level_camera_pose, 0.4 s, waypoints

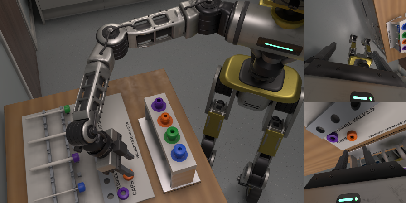R -70 834 421, 50 86 2, -3 -1 100, 44. L 414 528 417, 0 100 0, -93 0 37, 110. Base. Camera 910, 0 79 62, 100 0 0
R482708355550586502497499600044 L603632354500600500407500537110 B500500500

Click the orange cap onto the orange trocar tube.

R481721355550586503494500600044
